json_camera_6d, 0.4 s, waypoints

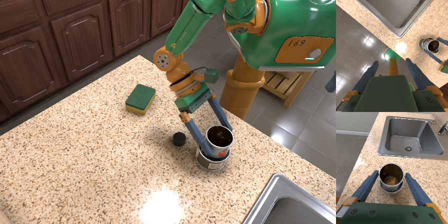R 121 64 594, 53 82 22, -66 56 -51, 79. L 368 -52 481, -8 64 76, -99 1 -10, 80. Camera 1486, 8 -65 -76
{"right": {"position": [0.121, 0.064, 0.594], "rotation": [0.539, -0.124, -0.833, -0.658, 0.556, -0.508], "gripper": 0.079}, "left": {"position": [0.368, -0.052, 0.481], "rotation": [0.071, 0.765, -0.641, -0.994, 0.005, -0.105], "gripper": 0.080}}

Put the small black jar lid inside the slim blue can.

{"right": {"position": [0.098, 0.018, 0.565], "rotation": [0.539, -0.130, -0.832, -0.659, 0.551, -0.513], "gripper": 0.079}, "left": {"position": [0.368, -0.053, 0.481], "rotation": [0.072, 0.764, -0.642, -0.994, 0.004, -0.106], "gripper": 0.080}}
